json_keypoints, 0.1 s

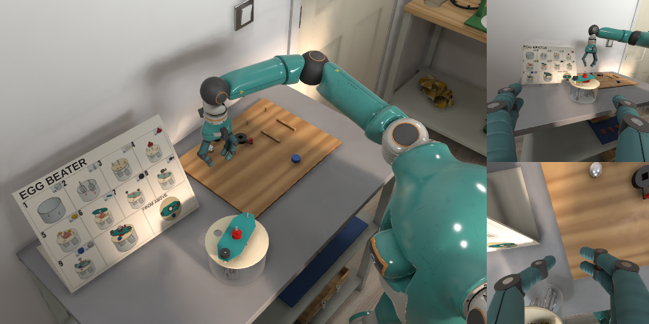R 508 -399 146, 0 1 -100, -87 -49 0, 35, tips 0 -26 145, 12 25 147, -12 25 146. L 454 196 197, 36 -93 -7, -93 -37 0, 126, tips 0 75 145, 12 -74 147, -12 -74 147. Base. Camera 574 609 1170, -9 -69 -72, -99 14 0
{"right": {"points": [508.3, -400.2, 265.7, 531.8, -385.9, 145.8, 484.1, -412.4, 145.7], "thumb": [0.0, -26.4, 145.5], "index": [11.5, 25.4, 146.7], "middle": [-11.5, 25.2, 146.4]}, "left": {"points": [409.8, 307.5, 205.2, 385.5, 169.4, 196.8, 521.5, 222.8, 196.9], "thumb": [0.0, 75.1, 145.4], "index": [11.5, -74.1, 146.5], "middle": [-11.5, -74.1, 146.5]}, "base": [0.0, 0.0, 0.000]}

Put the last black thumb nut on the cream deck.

{"right": {"points": [504.4, -453.4, 255.7, 524.6, -434.7, 135.8, 484.5, -471.5, 135.7], "index": [11.5, 25.4, 147.1], "middle": [-11.5, 25.5, 146.1]}, "left": {"points": [409.8, 307.5, 205.5, 385.5, 169.4, 197.1, 521.5, 222.8, 197.3]}}
